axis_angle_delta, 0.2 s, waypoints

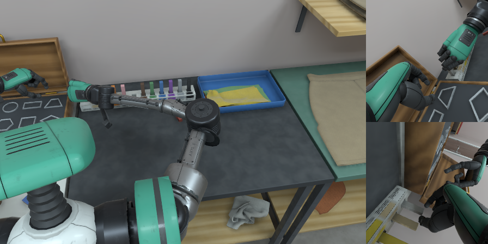R 722 11 893, 92 0 -39, -1 100 -2, 12, tips 16 28 125, 15 66 125, 7 43 74, -10 41 66, -21 39 60. L 695 143 926, 31 -36 -88, -58 67 -47, 12, tips 15 -28 125, 16 -67 126, 6 -43 74, -10 -40 66, -22 -39 59. Base. Camera -183 -200 1593, 69 -13 -72, -18 -98 1

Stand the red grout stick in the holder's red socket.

right position: -0.3 0.0 0.2; gripper: 1.1; thumb: 0.0 0.0 0.0; index: 0.0 0.0 0.0; middle: 0.0 0.0 0.0; little: 0.0 0.0 0.0
left position: 0.0 0.0 0.0; gripper: 1.2; thumb: 0.0 0.0 0.0; index: 0.0 0.0 0.0; middle: 0.0 0.0 -0.1; ring: 0.0 0.0 0.0; little: 0.0 0.0 0.0
base: 0.0 0.0 0.0
